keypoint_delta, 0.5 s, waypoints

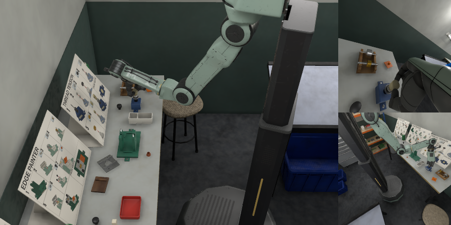R -181 1218 1541, -2 100 1, 64 0 77, 10, tips 18 36 128, 24 77 131, 8 54 76, -14 52 67. Base. Camera 1313, 0 66 75, 100 1 0

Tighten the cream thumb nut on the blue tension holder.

R505471466505499490501499504t502497499i500502499m500499503r500499503 B500500500
